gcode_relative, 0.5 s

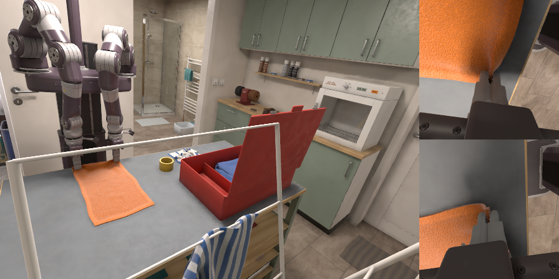R 236 -86 877, 1 1 -100, -100 1 -1, 4. L 232 91 877, -1 0 -100, -100 -1 1, 4. Base. Camera 1274 -192 1462, -70 61 -38, 61 78 13

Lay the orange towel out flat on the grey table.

T1 G91 G1 X-4.7 Y-0.8 Z-11.6 A-0.5 B-0.3 C0.0 S40.3
T2 G91 G1 X-5.2 Y0.1 Z-11.5 A0.0 B0.0 C0.0 S40.2
